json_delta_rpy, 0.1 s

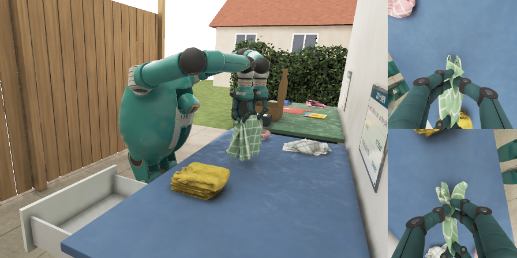R 442 -50 1040, 0 1 -100, -94 33 0, 0, tips 0 -11 144, 12 3 145, -12 2 145. L 484 58 1038, 2 2 -100, 94 -34 1, 0, tips 0 9 144, 12 -4 146, -12 -5 145. Base. Camera 761 -1164 1290, -43 87 -26, 89 45 4

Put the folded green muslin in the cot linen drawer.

{"right": {"position": {"x": 4.0, "y": -0.6, "z": 0.6}, "rotation": {"roll": 0.0, "pitch": 0.0, "yaw": 3.6}}, "left": {"position": {"x": -2.5, "y": 1.2, "z": 0.5}, "rotation": {"roll": 0.0, "pitch": -0.1, "yaw": 3.5}}}
